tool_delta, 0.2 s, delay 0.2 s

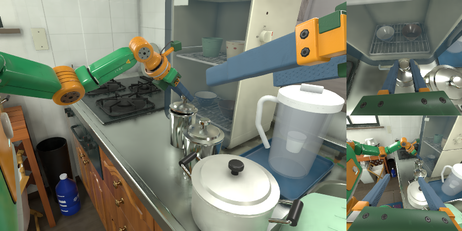R 85 54 215, -40 40 82, 92 10 39, 80. L 47 236 661, 56 70 45, 64 -1 -77, 30. Camera 1265, 1 42 91, 100 -2 0

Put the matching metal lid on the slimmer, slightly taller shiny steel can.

R500500500 L494499504500514500470
